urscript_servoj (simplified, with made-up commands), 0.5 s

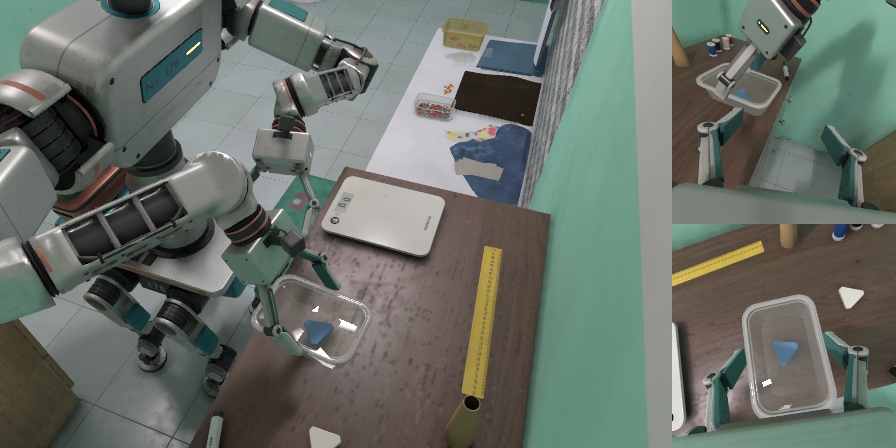R joints 124 64 -105 126 -136 91 43, 595 -335 71, 50 -5 -86, -8 -100 0, 119. L joints 78 11 -72 115 -143 59 5, 461 -219 102, 15 -88 -44, -99 -17 0, 122. Torso joints 186. Camera 795 -730 751, -25 63 -73, 93 35 -2
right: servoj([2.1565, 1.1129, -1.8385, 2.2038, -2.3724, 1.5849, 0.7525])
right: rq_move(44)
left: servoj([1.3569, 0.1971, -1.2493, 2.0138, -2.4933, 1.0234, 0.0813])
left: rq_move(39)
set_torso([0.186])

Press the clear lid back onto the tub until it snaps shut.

right: servoj([2.1140, 1.1402, -1.8351, 2.2053, -2.3554, 1.4989, 0.6920])
right: rq_move(14)
left: servoj([1.3566, 0.1970, -1.2495, 2.0141, -2.4942, 1.0236, 0.0818])
